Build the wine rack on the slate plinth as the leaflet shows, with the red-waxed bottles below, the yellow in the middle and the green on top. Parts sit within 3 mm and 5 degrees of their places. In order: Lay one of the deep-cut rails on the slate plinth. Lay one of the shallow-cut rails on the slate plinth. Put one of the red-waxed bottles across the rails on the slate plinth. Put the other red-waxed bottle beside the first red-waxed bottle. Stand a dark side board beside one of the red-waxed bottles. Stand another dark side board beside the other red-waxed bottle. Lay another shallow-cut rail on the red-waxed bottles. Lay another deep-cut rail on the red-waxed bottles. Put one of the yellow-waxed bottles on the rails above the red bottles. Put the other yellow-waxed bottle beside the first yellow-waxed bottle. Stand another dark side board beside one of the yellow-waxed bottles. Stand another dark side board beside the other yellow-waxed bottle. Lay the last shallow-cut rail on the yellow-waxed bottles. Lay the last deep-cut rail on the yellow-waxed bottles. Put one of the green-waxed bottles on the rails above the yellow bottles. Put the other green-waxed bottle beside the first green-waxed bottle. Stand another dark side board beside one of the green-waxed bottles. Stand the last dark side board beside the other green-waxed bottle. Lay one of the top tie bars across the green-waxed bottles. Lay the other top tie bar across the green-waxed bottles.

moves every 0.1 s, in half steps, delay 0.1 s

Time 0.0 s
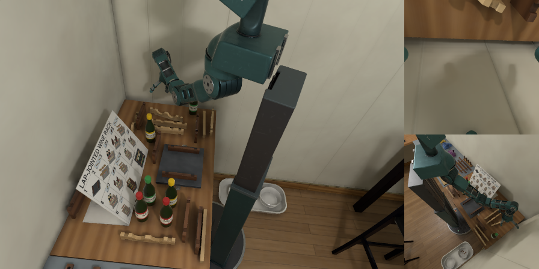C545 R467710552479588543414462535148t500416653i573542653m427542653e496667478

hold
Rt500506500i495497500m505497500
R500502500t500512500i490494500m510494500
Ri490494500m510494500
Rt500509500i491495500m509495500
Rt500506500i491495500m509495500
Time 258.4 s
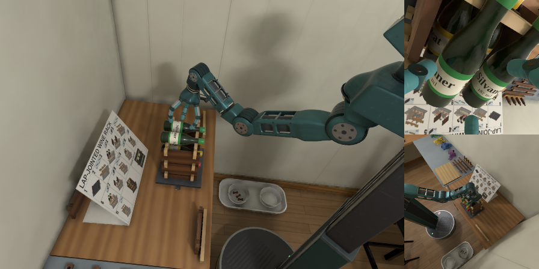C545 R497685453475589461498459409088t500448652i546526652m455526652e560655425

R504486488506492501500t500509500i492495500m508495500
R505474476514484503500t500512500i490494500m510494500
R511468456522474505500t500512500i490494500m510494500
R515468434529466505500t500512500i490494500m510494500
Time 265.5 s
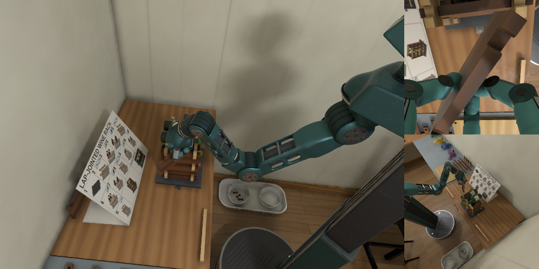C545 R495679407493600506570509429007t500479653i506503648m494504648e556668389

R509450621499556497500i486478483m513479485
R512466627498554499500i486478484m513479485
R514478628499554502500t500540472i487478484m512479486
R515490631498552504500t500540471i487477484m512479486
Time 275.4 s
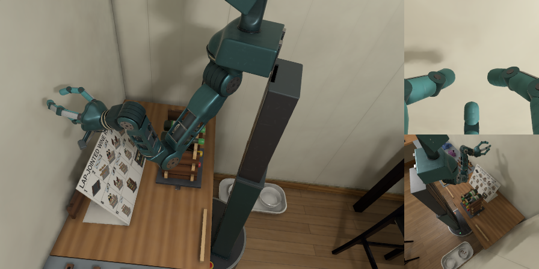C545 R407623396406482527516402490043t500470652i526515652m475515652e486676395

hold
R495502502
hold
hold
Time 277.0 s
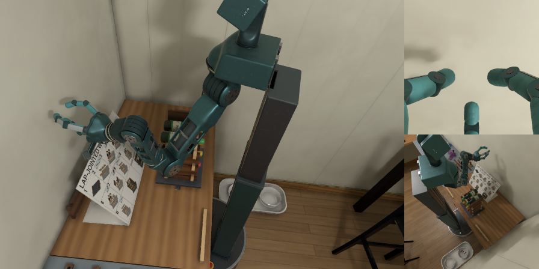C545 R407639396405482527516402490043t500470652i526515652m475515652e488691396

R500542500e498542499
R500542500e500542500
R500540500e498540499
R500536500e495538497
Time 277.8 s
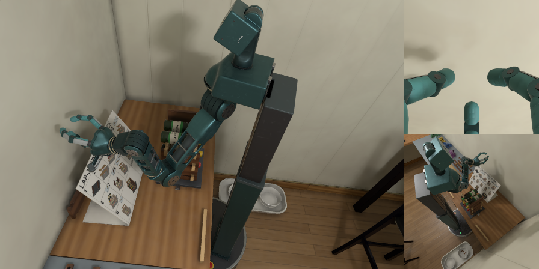C545 R407650395405482527516402490043t500470652i526515652m475515652e486703395

hold
hold
R495512484494504499500
R489524463485508499500
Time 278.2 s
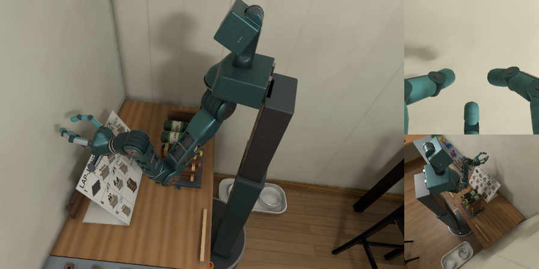C545 R407651395406483528515402492043t500470652i526515652m475515652e487703394

R482538442476514499500
R479548427470518498500
R475556416465520498500
R473562411463520497500
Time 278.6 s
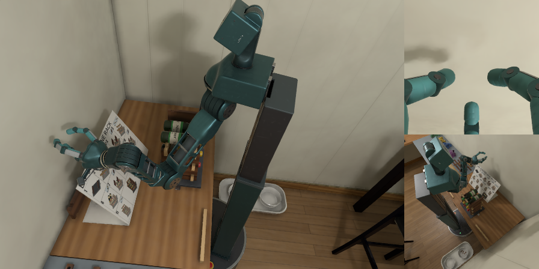C545 R403659383409489541515401507043t500470652i526515652m475515652e487699387

R473566411461520498500
R474566413459522497500
R477570417459522497500
R480576420458520499500
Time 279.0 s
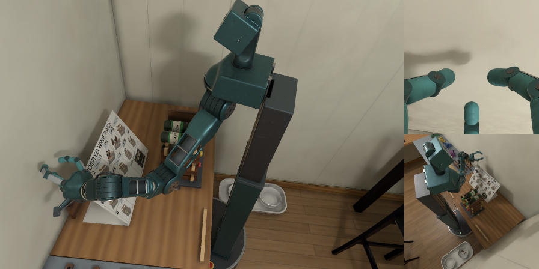C545 R398673365417504556517407532043t500470652i526515652m475515652e485690378

R483588431455522500500
R488598445453524501500
R494610468452522503500
R500622491452522503500
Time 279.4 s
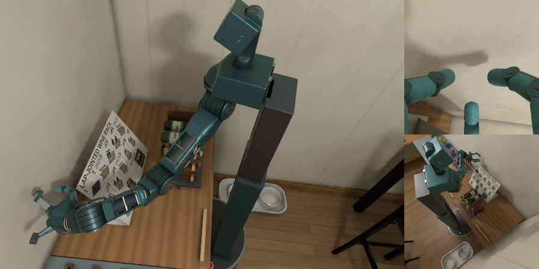C545 R395696351429525566527423558043t500470652i526515652m475515652e483682373

R502626510453522503500
R503624521457522505500
R501614530462520504500
R499600533470516503500
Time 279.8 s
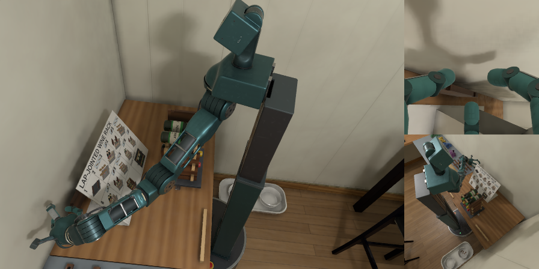C545 R396722355439544566540445573043t500470652i526515652m475515652e483689378

R495576531479510503500
R492554530486506502500
R495526518
R499508506
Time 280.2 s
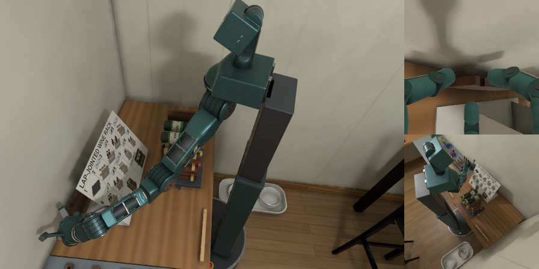C545 R395734360442550564544453577043t500470652i526515652m475515652e484693383

hold
hold
R499500502
R497504505
R496506509
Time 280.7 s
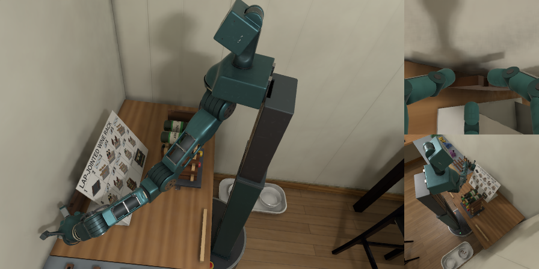C545 R395735360442550564544454577043t500470652i526515652m475515652e484694383

R496506509
R494506508
R494506508
R494506508
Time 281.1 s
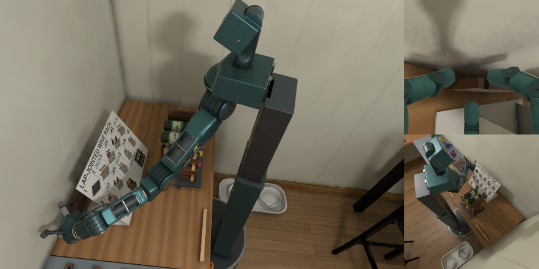C545 R394736362442550564544454577043t500470652i526515652m475515652e483694384

R494506508
R492506507
R492504507
R494504508
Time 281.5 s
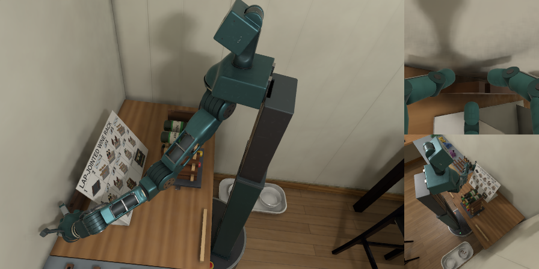C545 R392737364442550564544454577043t500470652i526515652m475515652e482693385

R494506508
R494506508
R496506509
R498506508
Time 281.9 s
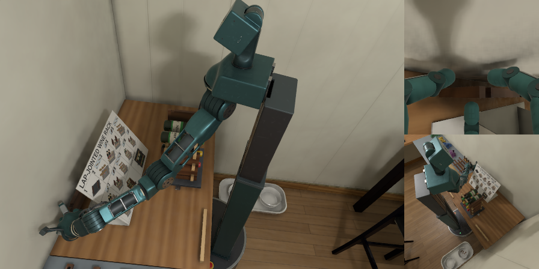C545 R391738365442550564544453577043t500470652i526515652m475515652e481694385

R500508509
R500508509
R502508510
R502506510
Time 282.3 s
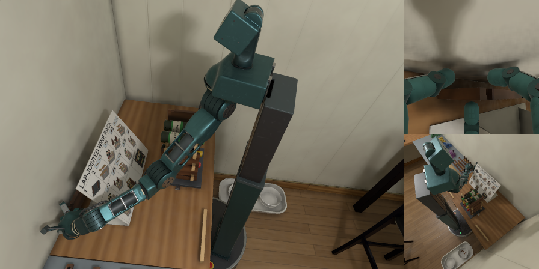C545 R391740367442550564544454577043t500470652i526515652m475515652e482695387

R502506510
R500506509
R500508509
R500508509
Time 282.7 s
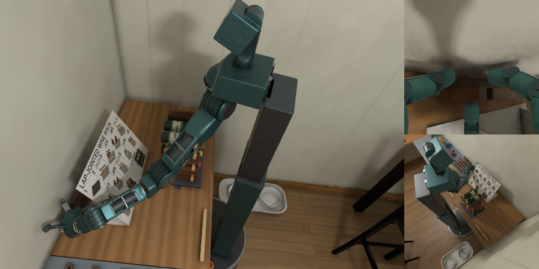C545 R391742369442550564544454577043t500470652i526515652m475515652e482696388

R500508509
R500508509
R502508510
R502508510
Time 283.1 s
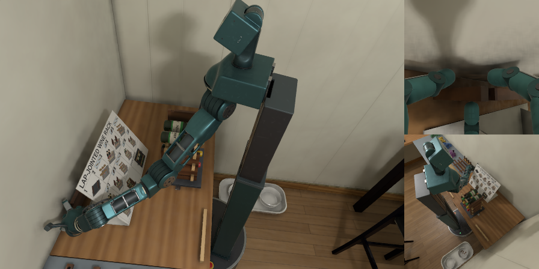C545 R391743371442550564544454577043t500470652i526515652m475515652e483698390

R500506509
R500506509
R500508509
R501506507
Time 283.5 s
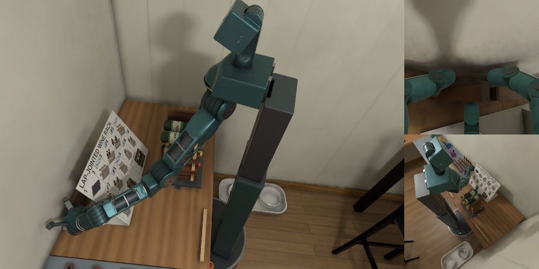C545 R391745373442551564544454577043t500470652i526515652m475515652e484699391

hold
hold
hold
Rt500504500i496498500m504498500
hold
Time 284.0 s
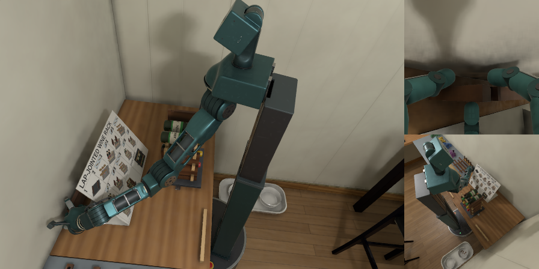C545 R391745373442550564544454577042t500470652i525515652m475514652e484699391

Rt500504500i496498500
Rt500505500i496498500m501500500
Rt500499500i496498500m499500500
Ri496498500
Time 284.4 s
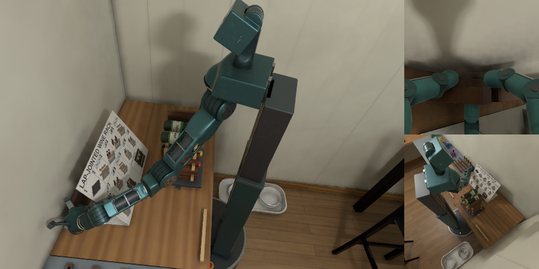C545 R391745373442550564544454577034t500475653i521512652m477513652e484699391

Ri496497500
Ri496497500
Ri495497500
Ri495497500
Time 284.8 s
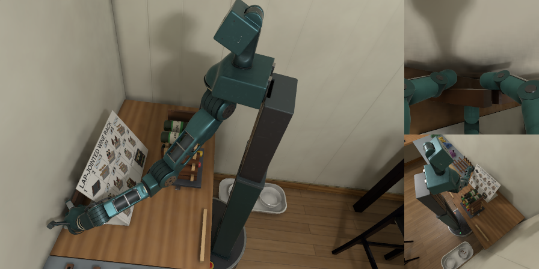C545 R391745373442550564544454577033t500472652i516509653m476514652e484699391

Ri495497500
Ri495497500
Ri495497500
Ri495497500
